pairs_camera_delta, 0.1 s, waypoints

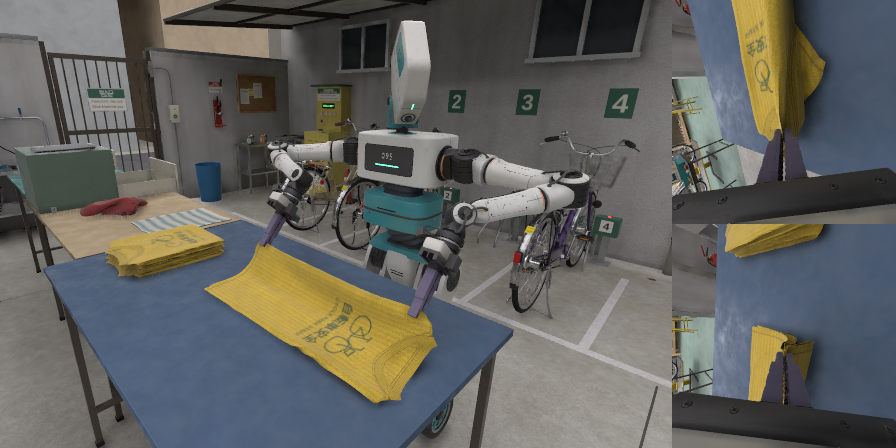R -238 66 1277, -46 87 -19, 54 45 71, 4. L 183 205 877, -46 87 -19, 54 44 72, 4. Base. Camera 567, 1 -95 -31

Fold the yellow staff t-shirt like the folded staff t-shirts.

R: position x=+5 y=+4 z=+10 rotation rx=-0.3 ry=+0.0 rz=+0.3 grip=-4 | L: position x=+7 y=+4 z=+8 rotation rx=-0.5 ry=-0.2 rz=+0.4 grip=-4 | base forward=+0 left=+0 turn_left=+0.0
